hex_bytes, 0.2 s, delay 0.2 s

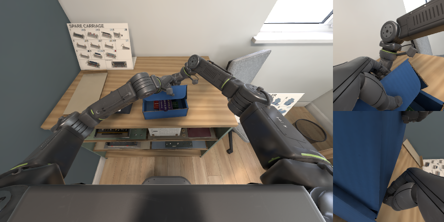R 49 482 513, -1 99 14, -100 -1 -2, 0, tips 10 39 103, 17 41 105, 4 43 105, -10 42 102, -23 44 91. L 35 379 395, 43 89 15, -27 28 -92, 42, tips 15 -14 104, 18 -69 105, 3 -69 106, -11 -66 102, -23 -68 92. Base. Head 0 54. Camera 1339, 0 82 58, 100 0 0

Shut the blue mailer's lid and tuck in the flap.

800800800800800800FFF80080080080D80B7FA80080080080080080080080080080D8A187D9587498BFB9B8057E47FB80181780A80080F80A800814800800813800800800800800800
